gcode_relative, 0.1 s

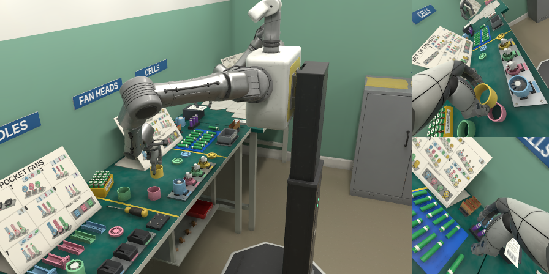R 573 -498 169, 1 0 -100, 96 26 1, 56, tips 13 15 134, 25 87 136, 7 87 136, -11 43 71. L 477 243 136, -1 1 -100, -34 94 1, 47, tips 13 -18 134, 26 -82 135, 7 -82 135, -11 -47 60. Base. Camera -269 1404 863, 37 -84 -40, -92 -39 -4

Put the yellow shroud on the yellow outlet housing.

T1 G91 G1 X0.3 Y0.0 Z-0.2 A0.0 B0.0 C0.0 S56.3
T2 G91 G1 X-3.9 Y-19.7 Z0.3 A-0.1 B0.0 C3.6 S32.8
